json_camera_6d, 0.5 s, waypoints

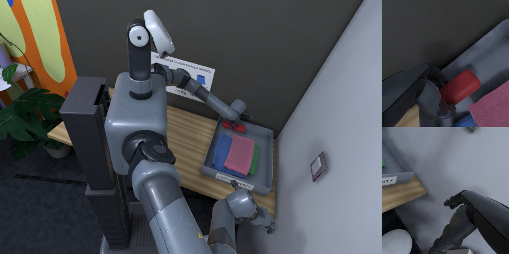R 235 368 789, -14 72 68, 99 8 11, 96, tips 17 -13 122, 29 102 125, 6 107 125, -18 107 121. L 277 -15 1327, -17 77 62, -31 56 -77, 46, tips 17 -14 123, 26 -77 124, 6 -77 125, -15 -77 121. Base. Camera 954, 14 -71 -69
{"right": {"position": [0.235, 0.368, 0.789], "rotation": [-0.027, -0.692, 0.721, 0.990, 0.079, 0.113], "gripper": 0.096, "thumb": [0.017, -0.013, 0.122], "index": [0.029, 0.102, 0.125], "middle": [0.006, 0.107, 0.125], "ring": [-0.018, 0.107, 0.121]}, "left": {"position": [0.277, -0.015, 1.327], "rotation": [0.937, 0.319, -0.144, -0.308, 0.558, -0.770], "gripper": 0.046, "thumb": [0.017, -0.014, 0.123], "index": [0.026, -0.077, 0.124], "middle": [0.006, -0.077, 0.125], "ring": [-0.015, -0.077, 0.121]}, "base": [0.000, 0.000, 0.000]}

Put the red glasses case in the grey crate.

{"right": {"position": [0.235, 0.368, 0.789], "rotation": [-0.028, -0.692, 0.721, 0.990, 0.078, 0.113], "gripper": 0.096, "thumb": [0.017, -0.013, 0.122], "index": [0.029, 0.106, 0.123], "middle": [0.006, 0.107, 0.125], "ring": [-0.017, 0.107, 0.121]}, "left": {"position": [0.275, -0.006, 1.336], "rotation": [0.937, 0.318, -0.144, -0.308, 0.559, -0.770], "gripper": 0.032, "thumb": [0.017, -0.028, 0.122], "index": [0.025, -0.070, 0.123], "middle": [0.006, -0.073, 0.124], "ring": [-0.015, -0.074, 0.121]}, "base": [0.000, 0.000, 0.000]}
